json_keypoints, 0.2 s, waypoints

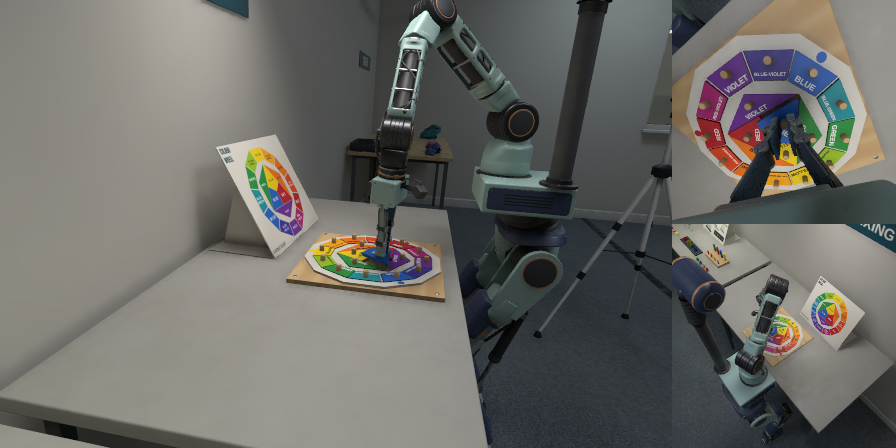R 336 283 65, 5 -9 -99, 27 96 -7, 12. Base. Camera 259 1293 427, 18 -94 -29, -98 -20 4
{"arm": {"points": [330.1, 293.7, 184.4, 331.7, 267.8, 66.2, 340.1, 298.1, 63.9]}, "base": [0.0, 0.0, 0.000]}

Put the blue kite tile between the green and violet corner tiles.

{"arm": {"points": [329.1, 294.6, 175.3, 333.2, 273.9, 56.7, 338.5, 293.1, 55.2]}, "base": [0.0, 0.1, 0.000]}
